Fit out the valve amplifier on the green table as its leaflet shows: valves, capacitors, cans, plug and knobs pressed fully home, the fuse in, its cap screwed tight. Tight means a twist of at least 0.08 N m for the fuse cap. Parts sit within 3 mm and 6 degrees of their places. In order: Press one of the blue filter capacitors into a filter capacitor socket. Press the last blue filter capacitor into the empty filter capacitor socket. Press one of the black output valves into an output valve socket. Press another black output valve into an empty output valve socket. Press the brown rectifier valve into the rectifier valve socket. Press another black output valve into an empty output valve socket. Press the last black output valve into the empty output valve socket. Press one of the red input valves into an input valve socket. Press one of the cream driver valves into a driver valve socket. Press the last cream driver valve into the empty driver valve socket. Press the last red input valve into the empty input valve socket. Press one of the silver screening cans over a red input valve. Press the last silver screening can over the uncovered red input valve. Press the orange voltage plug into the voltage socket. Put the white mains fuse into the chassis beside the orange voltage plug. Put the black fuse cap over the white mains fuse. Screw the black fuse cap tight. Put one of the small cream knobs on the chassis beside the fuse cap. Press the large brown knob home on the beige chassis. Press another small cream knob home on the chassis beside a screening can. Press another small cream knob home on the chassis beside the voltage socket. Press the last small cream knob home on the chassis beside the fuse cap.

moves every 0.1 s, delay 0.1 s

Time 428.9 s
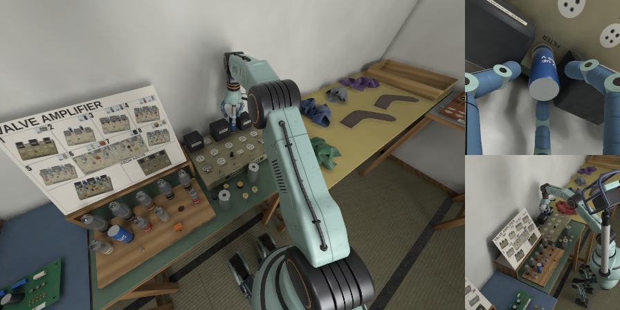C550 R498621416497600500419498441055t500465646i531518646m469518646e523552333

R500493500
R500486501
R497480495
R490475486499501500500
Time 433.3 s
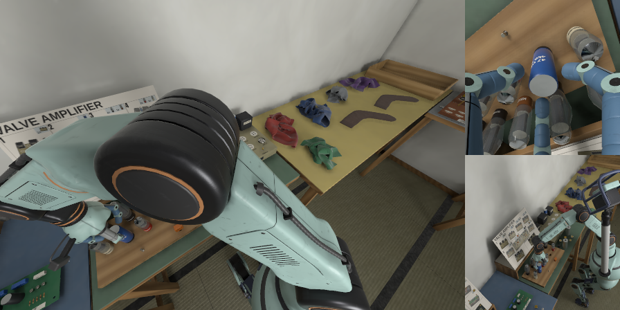C550 R409628280500600500412500548046t500469646i528516646m473515646e488530274

Rt500504500i497498500m504498500
Rt500504500i497498500m504498500
Rt500504500i497498500m504498500
Rt500504500i497498500m504498500
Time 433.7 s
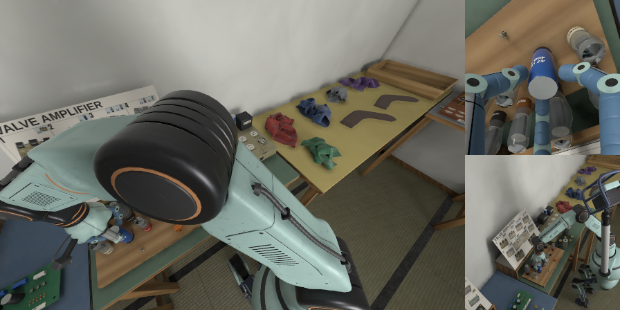C550 R409629280500600500412500548037t500474646i524514646m477513647e488530275

Rt500504500i497498500m504498500
R500499500t500499500i497498500m499500500
R500492500t500505498i494496498m508495497
R500483500t500517492i479488489m522486487
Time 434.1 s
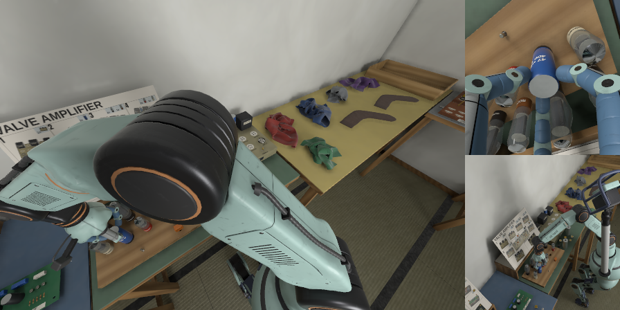C550 R409629280500600500412500548033t500477647i522513647m479512647e488530275

R500469501t500524488i474485483m529483481
R502457502i474486484m527484482
R507452508t500525487i472484482m529483480
R513452516t500527485i469482479m532481477
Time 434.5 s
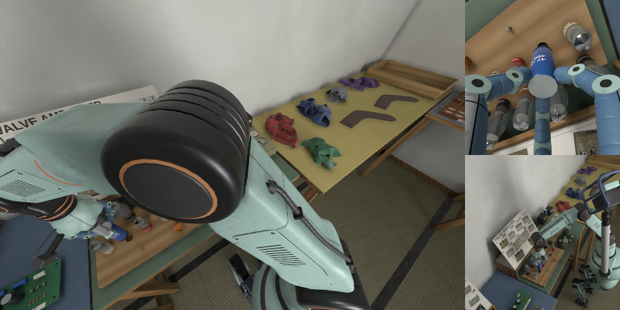C550 R409616281499600500412500548028t500478646i520511645m481511646e492527274

R520457525t500529482i466480475m535479472
R525463531
R528469536t500529483
R529474540
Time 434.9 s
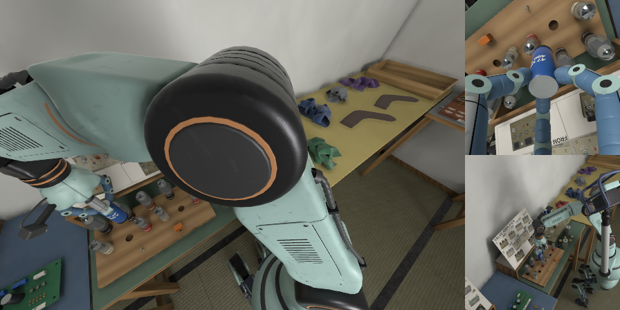C550 R417597290499600499412499548028t500479645i520512645m482512646e502521276

R530479541
R529482543
R529485545
R529488546
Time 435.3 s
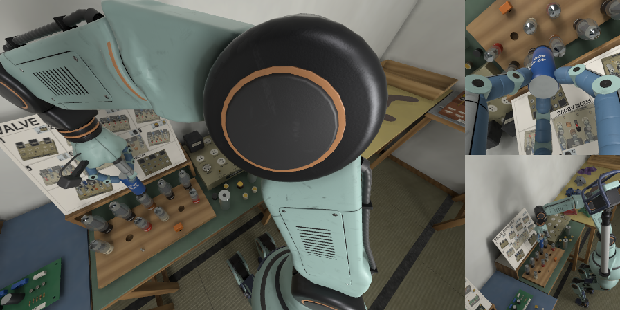C550 R430588308499600499412500548028t500479645i520512645m482512646e512517280

R528491546
R527492548
R526494548
R525497549
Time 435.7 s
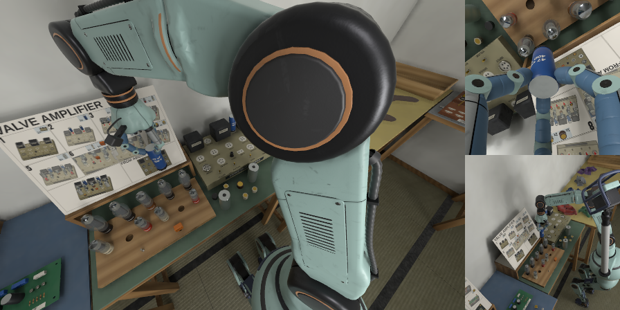C550 R442583329499600499412499548028t500479645i520512645m482512646e516516284

R523500550
R522502550
R521504550m534477473
R520507550
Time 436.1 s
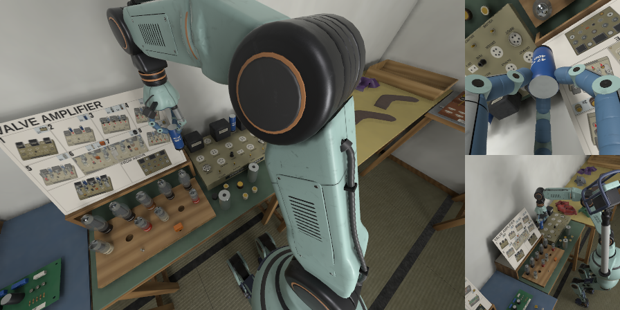C550 R452583351499600499412500548028t500479645i520512645m482512646e515520292

R518511550500501499500
R518514551
R516519550
R514523546
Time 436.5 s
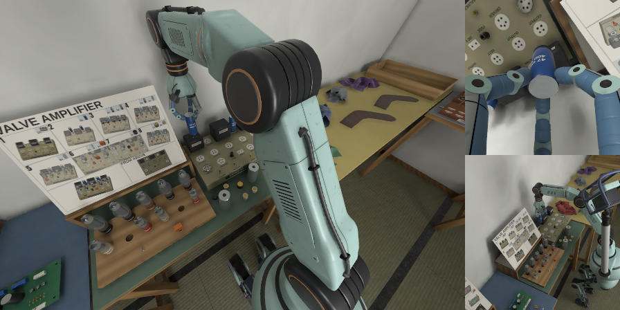C550 R460587373500600499413501549028t500479645i519512645m481511646e512528305

R512530541
R510538536
R506542525
R503542513
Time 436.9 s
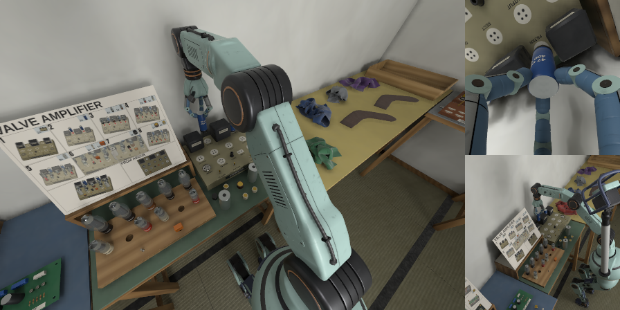C550 R465600392500600499413501549028t500479645i519512645m481511646e510541318

R501534504
R500523501
R500511500
hold
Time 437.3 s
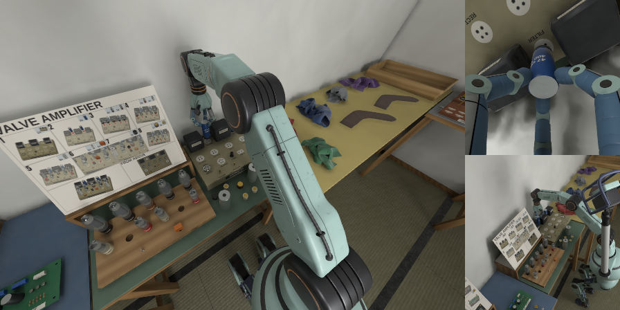C550 R466615395500600499413500549028t500479645i519512645m481511646e509544321

hold
hold
R499500499t500531481i464477470m538475467
R499501497501500501500t500534478i461475466m540474463
R499501496t500534477i461475464m540474461
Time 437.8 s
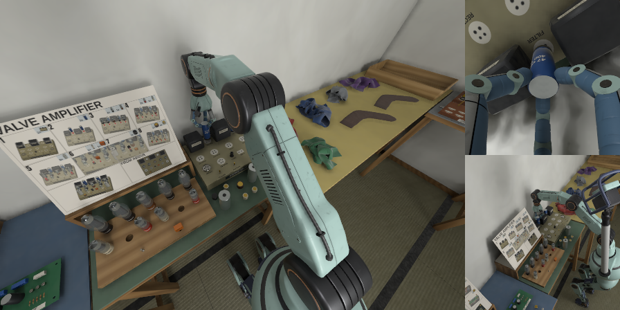C550 R466616395500600500413500549028t500479645i519512645m481511646e509544321

R499502497501500500500
R499504499
R500506500m540474462
R500506500
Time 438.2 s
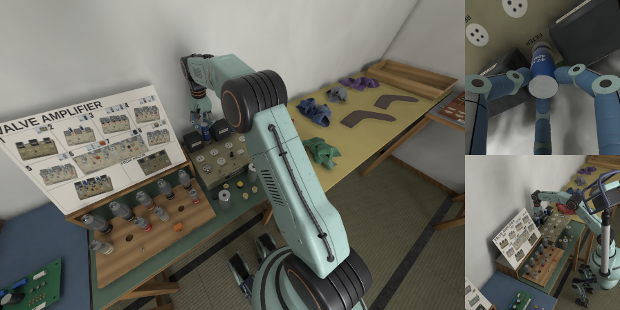C550 R465617394500600501413499549027t500479645i520511645m482511646e510542319

R500506500
R500508500
R500509500
R500509500
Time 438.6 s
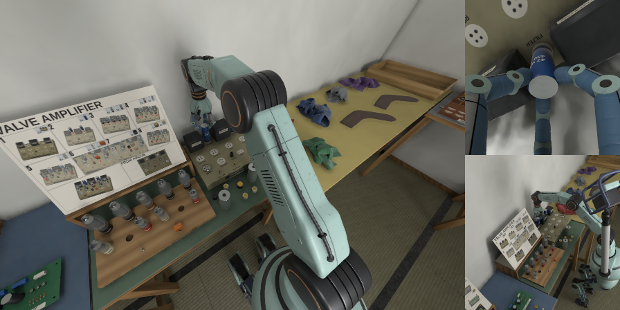C550 R465619394500600501413499549027t500479645i520511645m482511645e509543320

R500510500
R499512500
R499514500
R500516500i460477465m541476462
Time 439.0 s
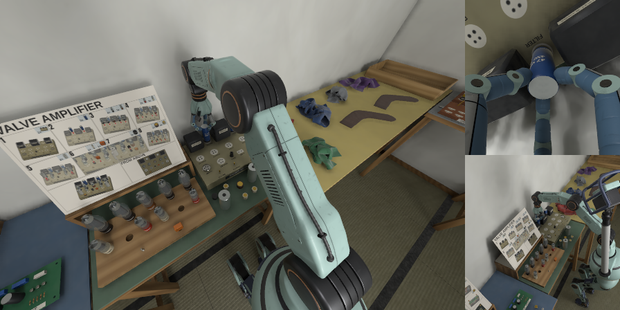C549 R465620395499600502413499549027t500479645i519511645m482511645e509543320

R500516501
R499516500
R499519500
R499520500
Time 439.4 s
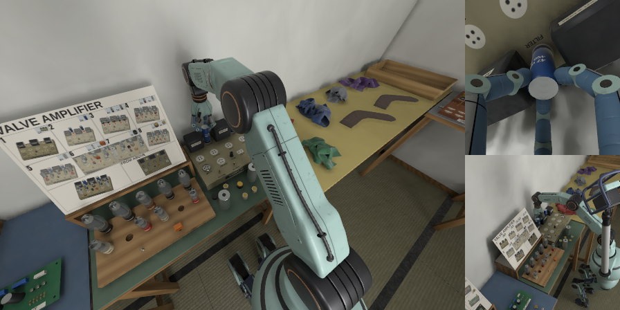C549 R465621395499600502413498549027t500479644i519512644m482512645e509543320

R498501501
hold
hold
R500502499
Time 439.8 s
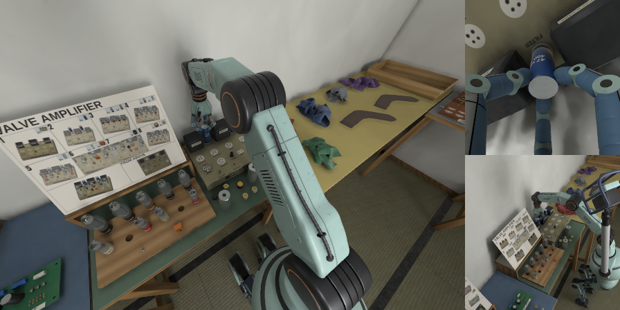C550 R466621394500600501413499549027t500479644i520511644m482511645e509543320

hold
hold
R500500500
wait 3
R500501500t500522489i473484483m528483482
Rt500504498i494497498m506497498
R500502499t500498500i501501500m499501500
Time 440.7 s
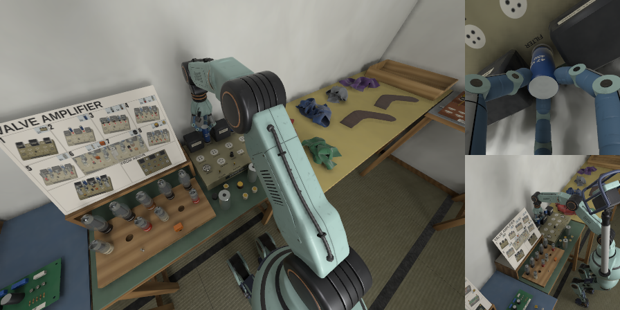C550 R466621394500600501413499549028t500479645i520512645m482512645e509543320

Rt500496500i503502500m497502500
Rt500493500i505503500m493504500
Rt500491501i507503501m492504500
Rm493503500
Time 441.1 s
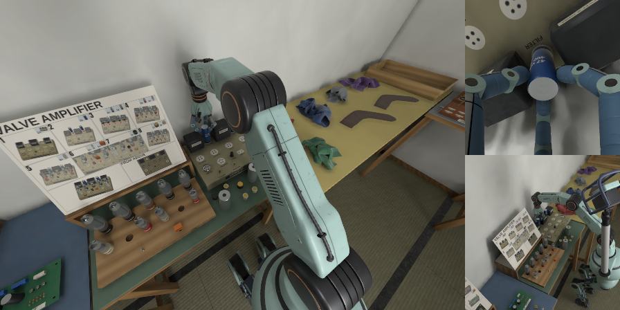C550 R466621394500600501413499549038t500473645i524514645m477515646e509543320

Rt500496501
Rt500499501i501501501m498500501
R500498500
R500494500
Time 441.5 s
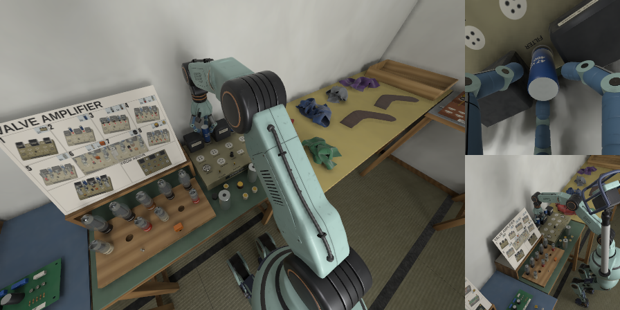C550 R466621394500600501413499549049t500468646i528516646m472517646e509543320

R500489500
R500482496
R499475487
R499472475500498500500
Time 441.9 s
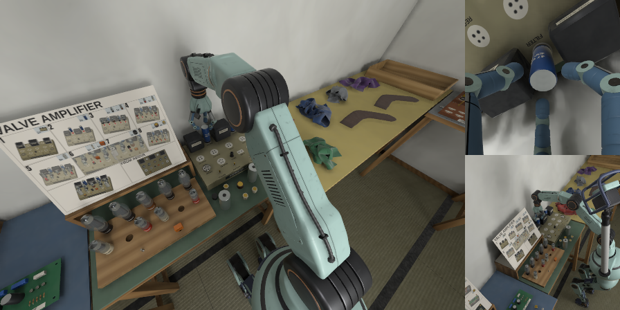C550 R466615393500600501413499549049t500468646i528516647m471517647e510542319

R498475463500494500500
R496482456499490500500
R494489453499487500500
R493494453499485500500
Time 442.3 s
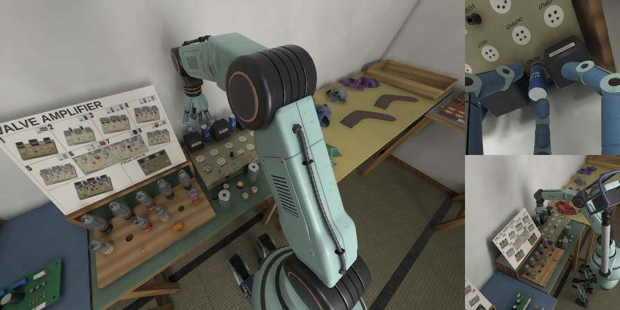C550 R464605376499600501408499539049t500468646i528516647m471517647e513529307

R492498454499484499500
R490501456499484499500
R487504456499483500500
R486506455499484500500
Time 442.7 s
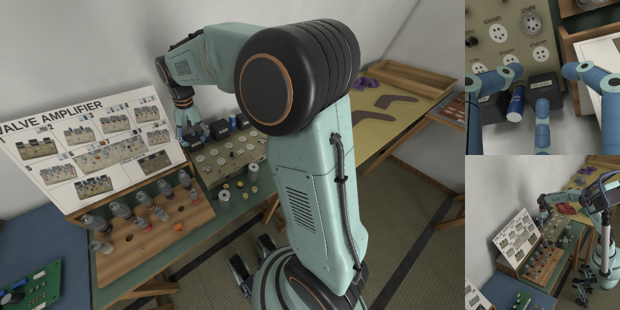C550 R461605356500600501401500516049t500468646i528516647m471517647e517521295

R485509456499486500500
R483513458499489500500
R484518463499493500500
R487520472499496500500
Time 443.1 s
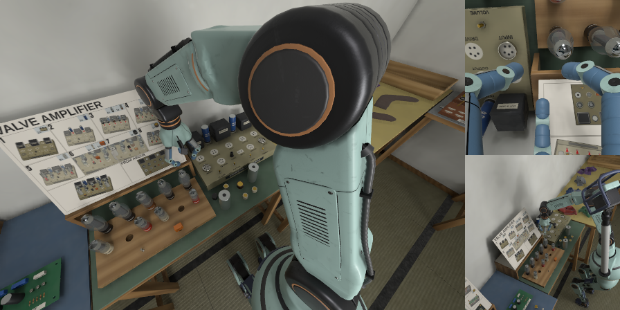C550 R454610337500600500400500497049t500468646i528516647m471517647e518517287

R492518484
R496513493
R499507497
R500502499
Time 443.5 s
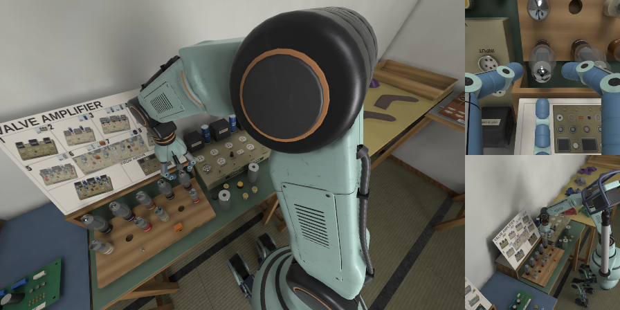C550 R451617331500600500400500494049t500468646i528516647m471517647e516517286

hold
hold
R500510502500499500500t500505500i496497500m505497500
R500519503
R499519502i496497500
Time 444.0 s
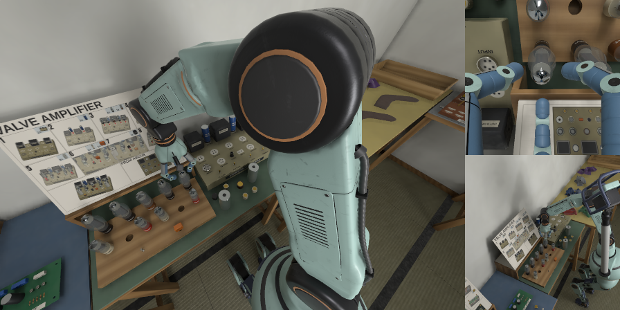C550 R451618331500600500400500494048t500469646i527516647m472516647e515518287

R500514501t500505500i495497500m505497500
R501507500t500505500i495498500m505497500
R500502500i495498500
Rt500505500i495497500m505497500
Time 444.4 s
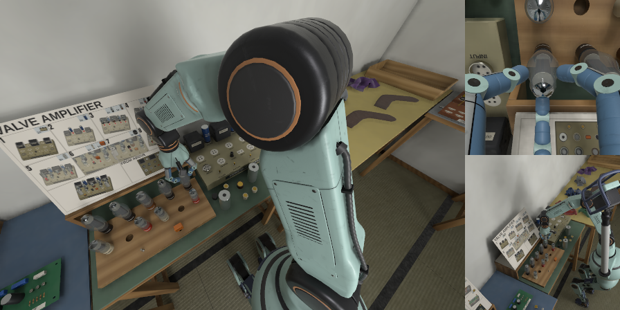C550 R451625332500600499400500494034t500475646i522513647m478513647e513519289

Rt500504500i495497500m505497500
Rt500501500i498499499m502499499
Rt500512494i484491491m516491491
Rt500523488i471483480m529483480
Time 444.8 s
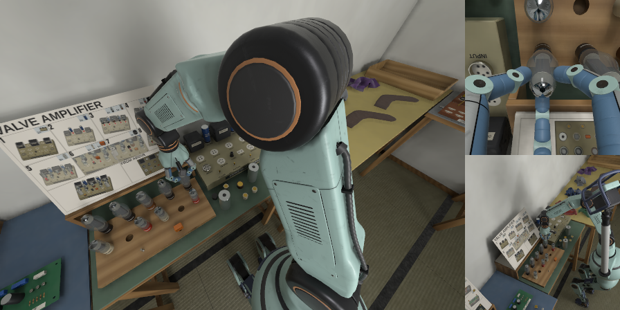C550 R451625332500600500400500494028t500478647i519511647m481511647e513519289

R500499500t500530481i463479470m537479470
R500492500t500529482i464479471m536480471
R501484501m535480472
R507475507t500527483
R515470514
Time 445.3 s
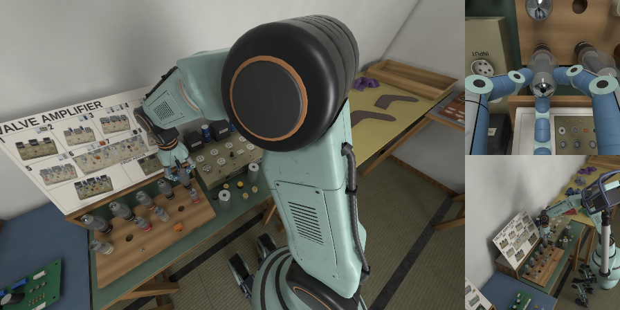C550 R451621332500600500400500494025t500480645i518511646m482510646e514519288

R525471524
R532477531
R535482535
R537486537
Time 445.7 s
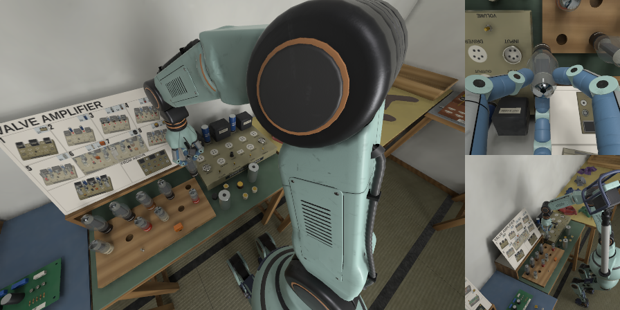C550 R461610341499600500400499494025t500481645i518511646m482510646e521516287

R537489537
R538492537
R538494537
R537495537
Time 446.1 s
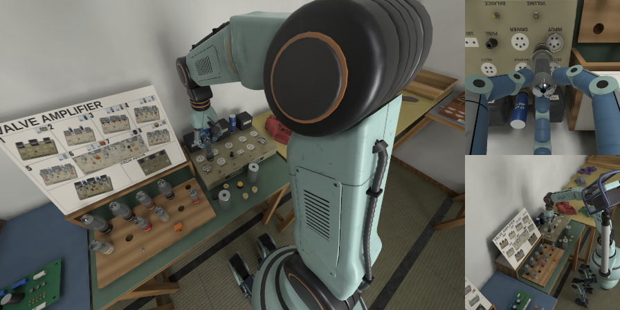C550 R477604358499600499400499493025t500481645i518511646m482510646e525516290

R538496538
R538497538
R538499538
R538500537
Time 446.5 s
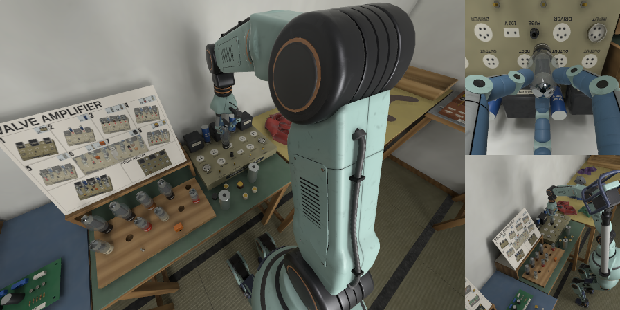C550 R493603374500600499400500493024t500481645i518511646m482510646e527519298

R537502537
R538503537
R538505538500501500500
R537507536
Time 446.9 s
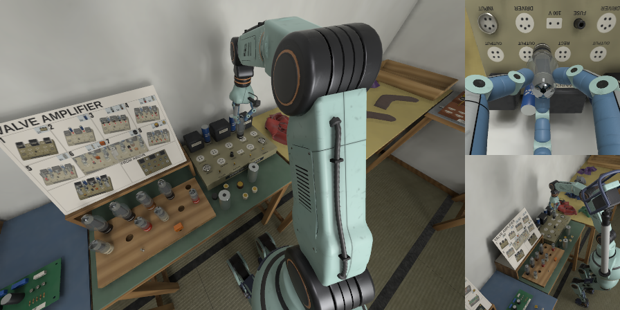C550 R510603391500600500400500493024t500481645i518511646m482510646e530525308

R534511534
R530514530
R520515520
R510513511t500527484m535481472
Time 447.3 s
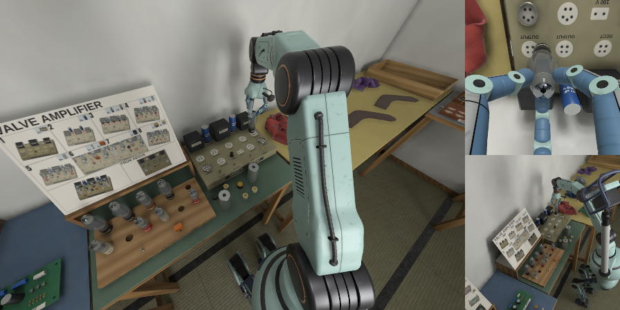C550 R524608406500600499400499494024t500481645i518511646m482510646e534534321

R504508504
hold
R500500500501500500500
hold
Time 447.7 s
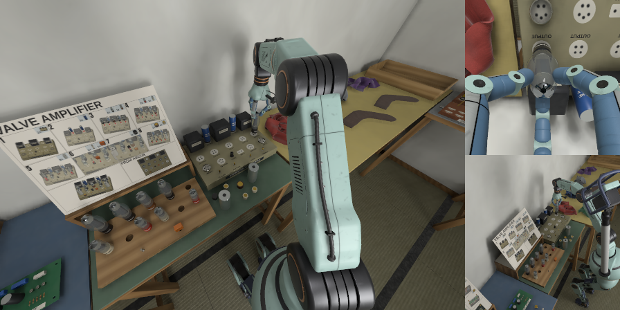C550 R527612409500600499400500494024t500481645i518511646m483510646e535537324

hold
hold
R500501501
R500503502500500501500
R500505502
